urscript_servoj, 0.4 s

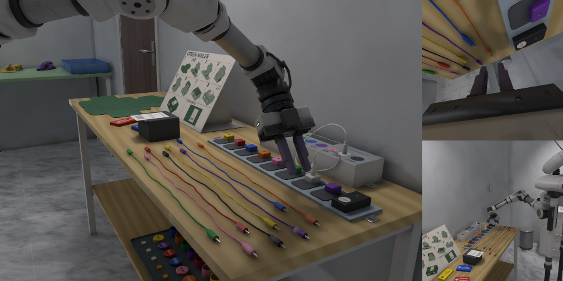R joints 32 105 -124 80 79 -81 -43, 858 -123 94, 13 -60 -79, 99 7 10, 22. Torso joints 682. Base. Camera 536 -773 368, 20 93 -30, 98 -21 0
servoj([0.5507, 1.8266, -2.1657, 1.3960, 1.3830, -1.4174, -0.7445])
rq_move(205)
set_torso([0.682])
set_base([0.000, 0.000, 0.0000])

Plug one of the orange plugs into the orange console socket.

servoj([0.5145, 1.7644, -2.2165, 1.3886, 1.2671, -1.4771, -0.8216])
set_base([0.000, 0.000, -0.0002])
